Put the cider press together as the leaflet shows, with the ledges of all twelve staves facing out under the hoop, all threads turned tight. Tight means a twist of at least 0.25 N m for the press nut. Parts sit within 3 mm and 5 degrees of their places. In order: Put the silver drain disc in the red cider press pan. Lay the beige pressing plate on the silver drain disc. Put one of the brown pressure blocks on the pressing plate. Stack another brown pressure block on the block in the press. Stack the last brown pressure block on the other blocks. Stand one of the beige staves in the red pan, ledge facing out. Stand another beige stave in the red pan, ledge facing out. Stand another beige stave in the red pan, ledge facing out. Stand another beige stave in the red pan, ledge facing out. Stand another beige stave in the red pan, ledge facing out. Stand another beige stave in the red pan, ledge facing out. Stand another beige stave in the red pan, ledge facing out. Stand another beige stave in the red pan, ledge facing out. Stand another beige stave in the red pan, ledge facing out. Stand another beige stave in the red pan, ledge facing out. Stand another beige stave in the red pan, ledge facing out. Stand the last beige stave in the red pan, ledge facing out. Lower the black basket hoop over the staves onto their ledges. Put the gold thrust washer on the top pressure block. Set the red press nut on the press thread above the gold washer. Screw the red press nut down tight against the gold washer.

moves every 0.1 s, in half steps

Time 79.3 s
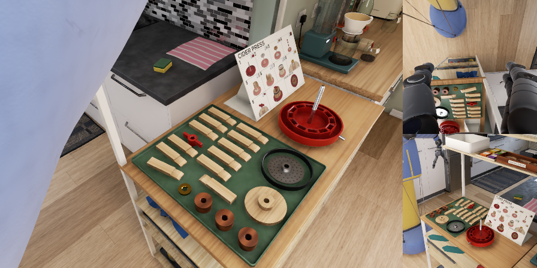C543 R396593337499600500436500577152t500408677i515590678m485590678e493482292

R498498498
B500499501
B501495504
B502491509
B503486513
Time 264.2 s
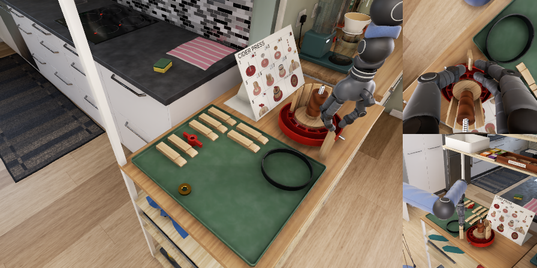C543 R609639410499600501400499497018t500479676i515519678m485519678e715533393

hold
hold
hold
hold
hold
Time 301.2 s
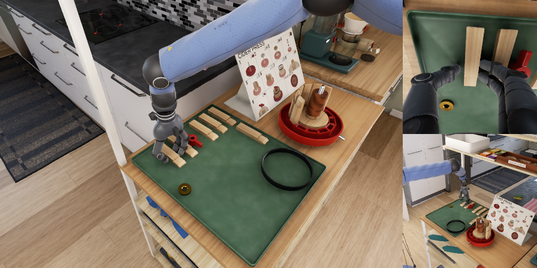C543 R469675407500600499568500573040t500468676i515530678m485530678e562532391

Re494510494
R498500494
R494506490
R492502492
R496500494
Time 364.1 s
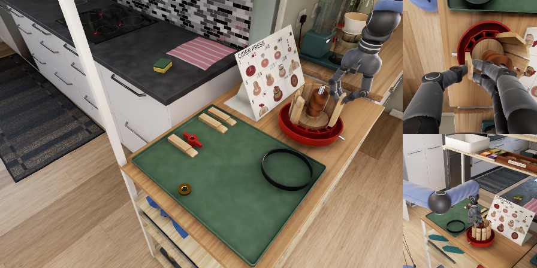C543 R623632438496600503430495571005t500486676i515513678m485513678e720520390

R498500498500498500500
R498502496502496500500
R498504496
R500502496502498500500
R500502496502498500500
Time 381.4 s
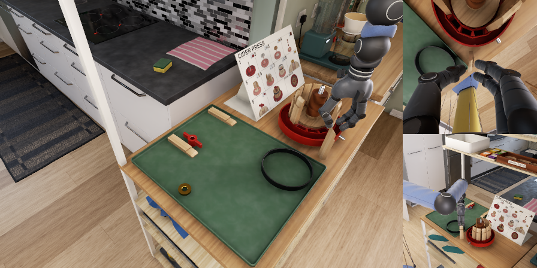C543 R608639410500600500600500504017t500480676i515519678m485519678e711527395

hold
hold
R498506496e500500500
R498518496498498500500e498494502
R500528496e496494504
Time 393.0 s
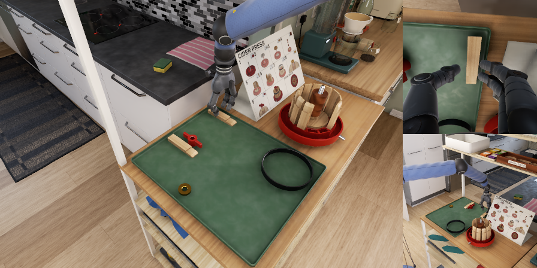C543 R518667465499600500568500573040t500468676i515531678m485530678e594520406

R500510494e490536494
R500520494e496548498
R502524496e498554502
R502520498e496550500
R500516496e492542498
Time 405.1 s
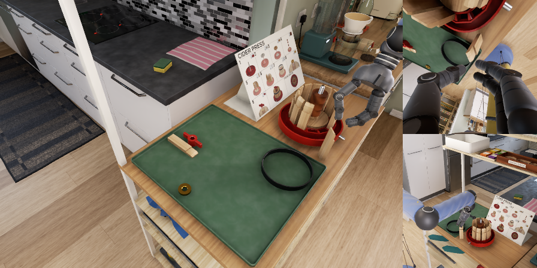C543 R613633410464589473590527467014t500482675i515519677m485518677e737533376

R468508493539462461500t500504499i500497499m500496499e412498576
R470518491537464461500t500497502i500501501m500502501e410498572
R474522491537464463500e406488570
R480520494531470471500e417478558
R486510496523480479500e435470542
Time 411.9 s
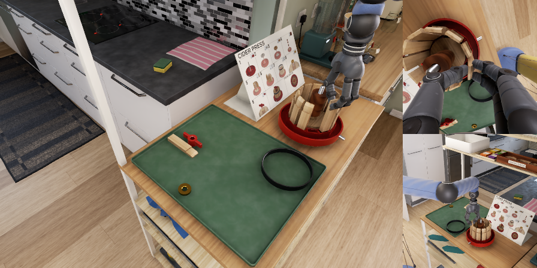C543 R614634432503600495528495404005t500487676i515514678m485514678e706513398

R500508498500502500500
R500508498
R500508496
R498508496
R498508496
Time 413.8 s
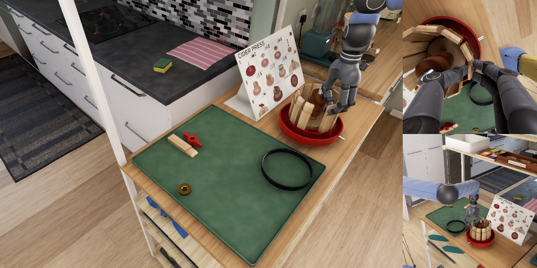C543 R614640433503600496528495404005t500487676i515514678m485514678e705516399

R498502496
R500506496
R500506498
R500506498
R500496498500500500500
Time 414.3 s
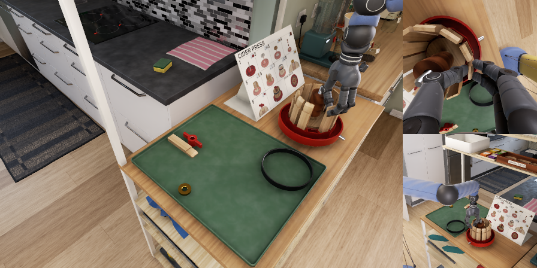C543 R614641432502600496528495404004t500487676i515514678m485514677e705516399

hold
R498498498
hold
hold
hold
R498498498498500498500t500509497i500491497m500492497
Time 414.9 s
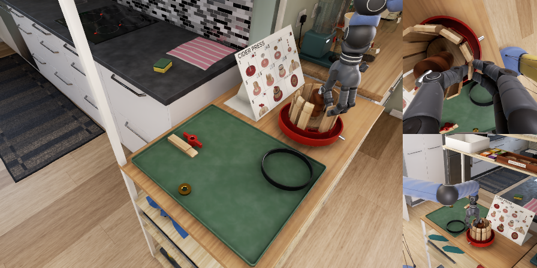C543 R614641432502600496527496404005t500487676i515514678m485514677e705516398

Rt500503499i500497499m500498499
Rt500499500i500501500m500501500
Rt500498500i500502500m500502500
Rt500497500i500502500m500502500
hold
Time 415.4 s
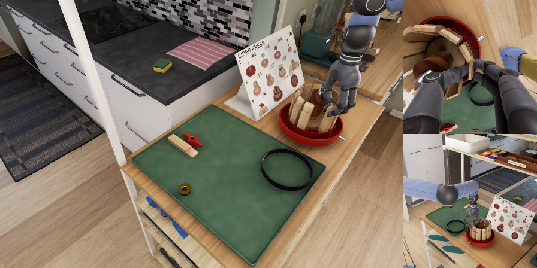C543 R614641432503600496527495404008t500486676i515517678m485517678e705516399

hold
Rt500497500
R498492500
R498472498t500496500
R490448498498502500500t500491500i500504500m500504500
R466436497498514500500t500483500i500512500m500513500e478460507
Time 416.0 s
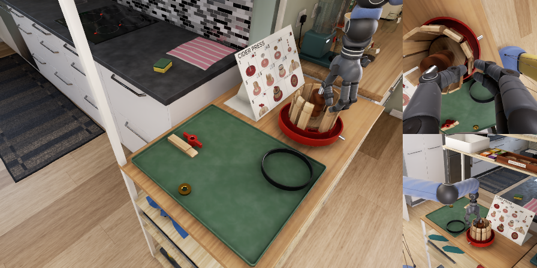C543 R612635432502600495526495404018t500479676i515519678m485520678e705515398

R434440498502530500500i500512500m500512500e452450519
R398464499504546500500t500492500i500509500e423468532
R376492501504556500500e401496542
R368508503504562502500e393512541
R366510505504562504500e399516536
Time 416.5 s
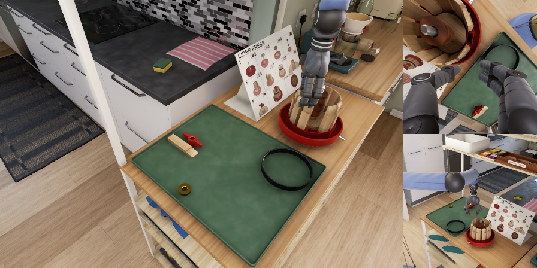C543 R584630434500600498480498402040t500468676i515530678m485530678e685508406

R370514503504562504500e397522531
R370514503504562504500e397524527
R370518503506562506500e393532523
R370522503506562506500e393538519
R370526503504564506500e396538515
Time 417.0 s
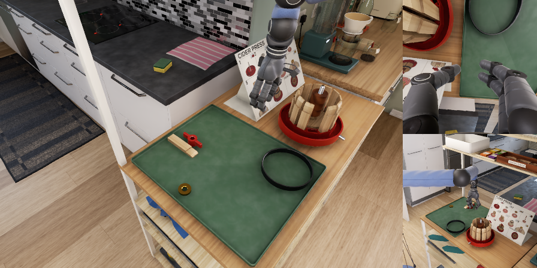C543 R553635435497600501435499424040t500468676i515530678m485530678e656514413

R372528505502564508500e396542509
R372526505504562508500e392542503
R372528505504562508500e392544499
R370526505502562508500
R372528505502562508500
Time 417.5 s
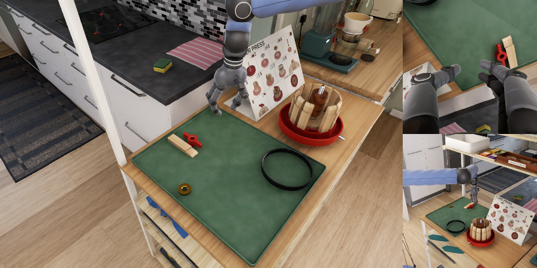C543 R516644437493600504403494476040t500468676i515530678m485530678e626524414

R372528505502562510500
R372528505502562510500
R374528505502562510500
R372528505502562512500e383548463
R372528505502562512500
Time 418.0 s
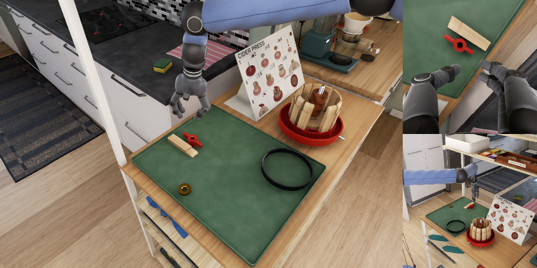C543 R482652439489599509406487532040t500468676i515530678m485530678e596537407

R374528507500560512500
R382534505500558512500
R398540505502550510500
R438546502502532506500
R474540501502514504500
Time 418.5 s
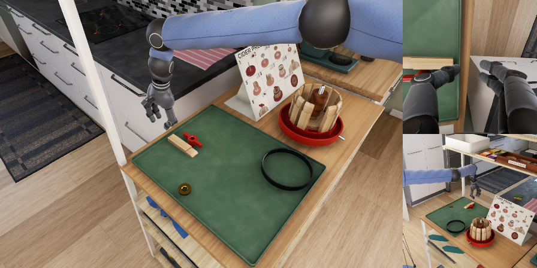C543 R457663440487598511428482567040t500468676i515530678m485530678e568549392

R500524502
R504506500
hold
R500498496502500500500
hold
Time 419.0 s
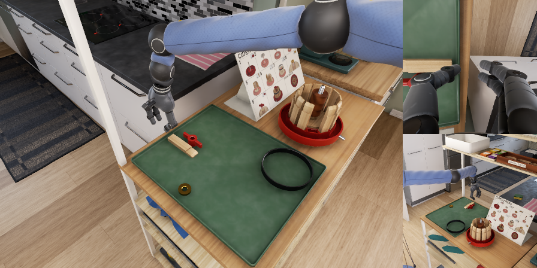C543 R457665440486598513428481567040t500468676i515530678m485530678e567551391

hold
hold
hold
R504496498
hold
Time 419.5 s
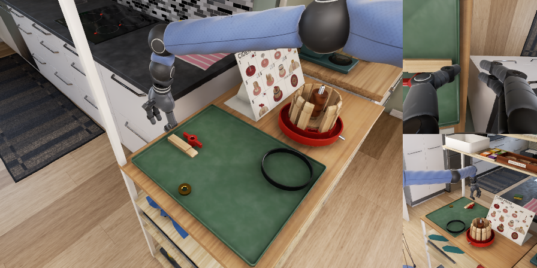C543 R457665440486598513428481567040t500468676i515530678m485530678e568551391

R502498498
hold
hold
hold
R502498500502500500500
R506502504504500502500
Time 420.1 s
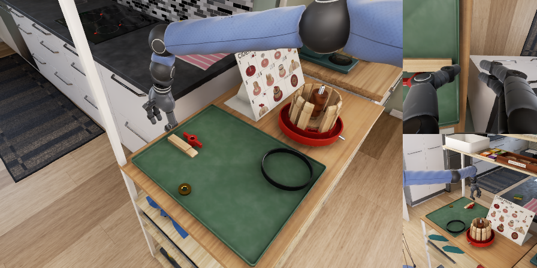C543 R457665441486598513428480567040t500468676i515530678m485530678e568551392

R504506502
R502510500
R500514496
R500518496
R500516496
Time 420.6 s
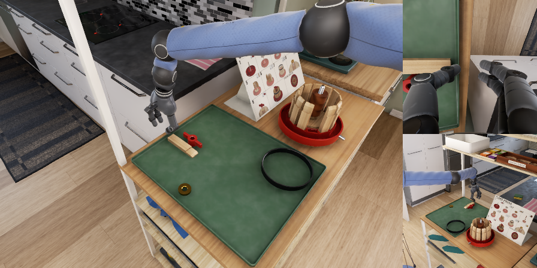C543 R458670442485598514428479567040t500468676i515530678m485530678e569554391

R500510496
hold
R502498496
R506500492
R512504484
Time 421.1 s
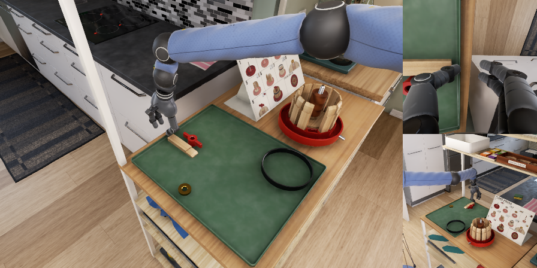C543 R459671441485598514429479567040t500468676i515530678m485530678e569555392

R523506477
R529504469t500499501
R535502465
R537500463
R539498461
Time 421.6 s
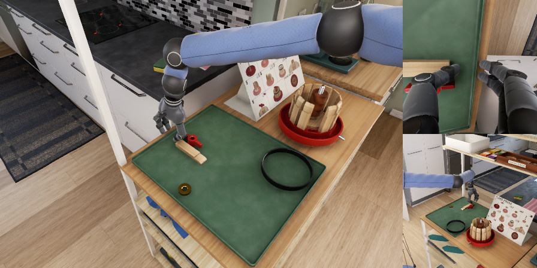C543 R467673433484598515429478567040t500468677i515530678m485530678e581557397

R537498461
R535498463
R531498469
R518496480e510498506
R506494492
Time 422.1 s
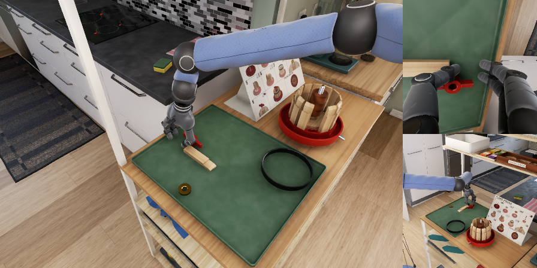C543 R474673426484598515429479567040t500468677i515530678m485530678e591558402

R496482498
R494470500
R496464500
R498468500
R498478498
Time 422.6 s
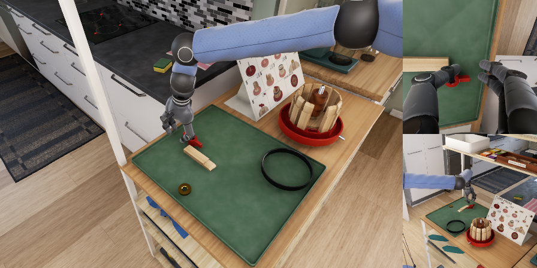C543 R474666427485598514429479567040t500468677i515530678m485530678e591554402

hold
hold
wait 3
R498496496
hold
hold
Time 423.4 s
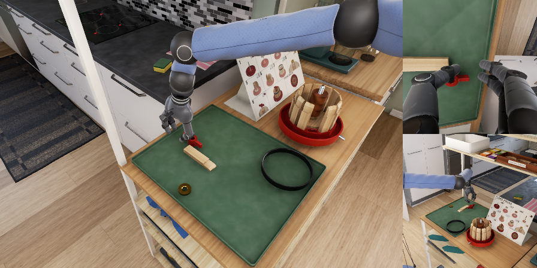C543 R473666427485598514429479567040t500468677i515530678m485530678e591554402

hold
R500480496502490498500
R504466494502478496500
R508468488504452492500
R514488484506426486500e496462504
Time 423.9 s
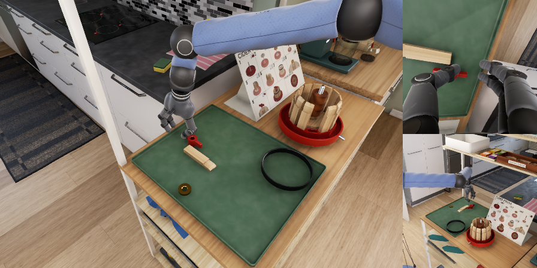C543 R474661425485598513414481546040t500468677i515530678m485530678e592550404

R516496482510410484500
R516494482510404484500
R516496480508404484500
R518496482508404486500e490460502
R516496482508402486500e488454500
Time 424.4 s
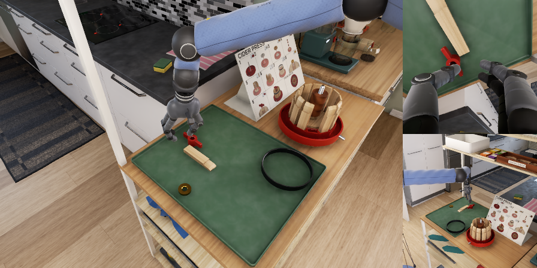C543 R478661422488599511405491471040t500468677i515530678m485530678e591539405

R518494482508402486500
R516496480506402486500
R516494482506404488500
R516496480506402488500e486460496
R516496480506402488500e480452494
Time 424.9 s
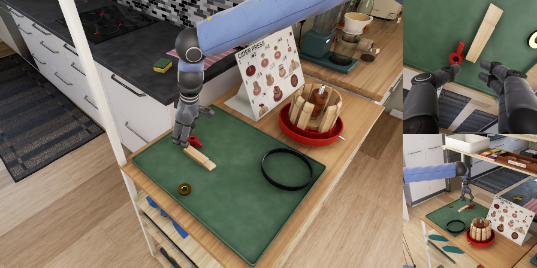C543 R484661417490599508471505404040t500468677i515530678m485530678e590527405

R516496480504402488500
R516494480504402488500
R516494482504402490500
R516496482502402490500e478456487
R516496482502402492500
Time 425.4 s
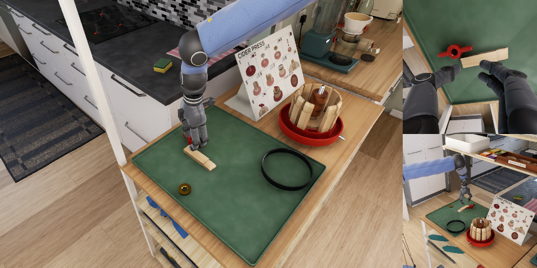C543 R488660413494600505556507418040t500468677i515530678m485530678e585514403

R516494480502402492500
R518496480502402492500
R516496482502402492500e472460481
R516496482500402494500e471458479
R516494482500402494500e469460477
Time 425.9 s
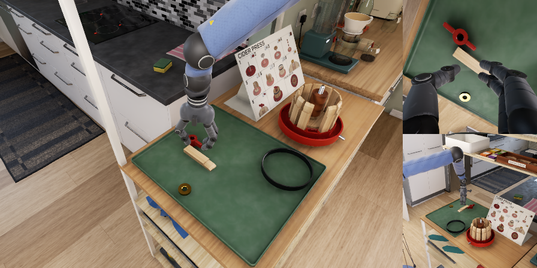C543 R493660409496600502600504492040t500468677i515530678m485530678e580502399

R516496480498402494500e467462475
R516498480498402494500e469472477
R514502482498406494500e492502496
R514512482498416496500e516536516
R510528490500444498500e521562525
